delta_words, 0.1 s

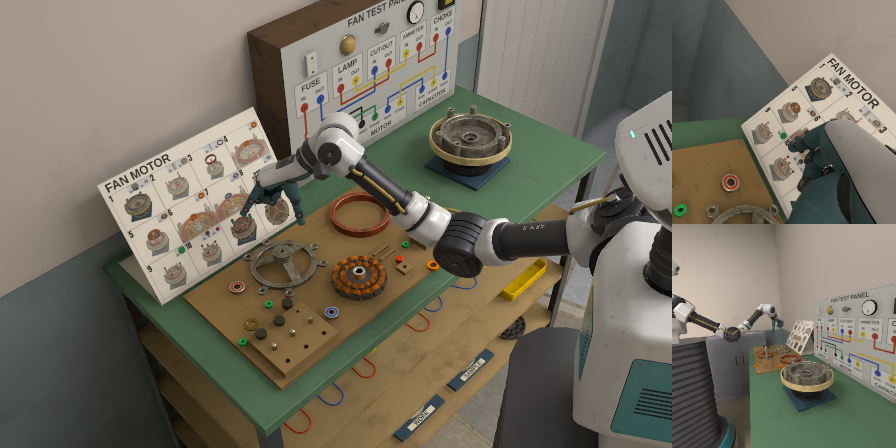R -166 899 1027, -18 97 -13, -98 -17 9, 72, tips 15 -12 123, 15 106 124, 6 43 75, -10 40 66, -21 39 60. Base. Camera 1098, -3 67 74, 100 4 0

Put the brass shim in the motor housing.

R left 20 down 3 near 38 tipaway 3 ccw 8 tipright 3 close 1t500500500i500500500m500500500r500500500l500500500 B500500500
